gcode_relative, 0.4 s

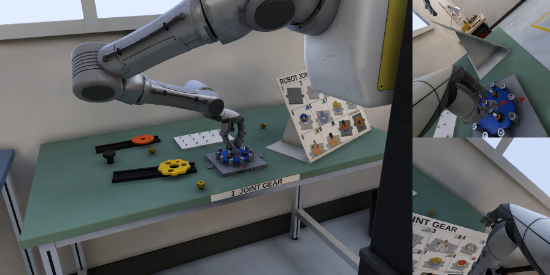R 560 -359 353, 0 0 -100, 100 0 0, 104, tips 9 -10 133, 25 112 135, 7 113 135, -11 113 131. L 500 127 70, 12 -9 -99, -24 96 -11, 15, tips 16 -36 134, 26 -68 136, 7 -67 135, -11 -46 61. Base. Camera -458 552 514, 88 -30 -37, -35 -94 -5

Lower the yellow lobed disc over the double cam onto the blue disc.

T1 G91 G1 X0.1 Y-0.4 Z-0.2
T2 G91 G1 X7.4 Y68.8 Z15.1 A4.1 B6.1 C22.3 S16.0
T2 M100 (index) -1.0 1.3 0.0
T2 M100 (ring) 0.1 1.6 5.8
